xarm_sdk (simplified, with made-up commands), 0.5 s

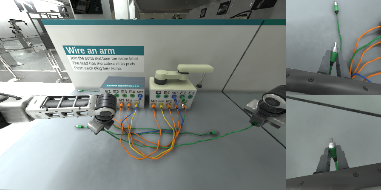R 442 -520 124, 22 -40 -89, -88 -47 0, 16. L 395 220 102, 19 41 -89, 91 -41 0, 15. Base. Head 3 36. Camera 127 4 498, 81 4 -59, 5 -100 0
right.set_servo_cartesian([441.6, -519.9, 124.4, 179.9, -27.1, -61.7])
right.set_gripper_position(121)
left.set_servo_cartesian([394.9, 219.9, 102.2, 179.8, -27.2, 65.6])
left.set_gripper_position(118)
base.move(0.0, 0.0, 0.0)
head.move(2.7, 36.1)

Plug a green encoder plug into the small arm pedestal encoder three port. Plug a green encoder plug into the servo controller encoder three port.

right.set_servo_cartesian([493.1, -448.6, 160.1, 179.8, -27.0, -40.7])
right.set_gripper_position(0)
left.set_servo_cartesian([448.9, 210.4, 145.2, 179.9, -27.2, 44.0])
left.set_gripper_position(4)
base.move(0.1, 0.0, 0.0)
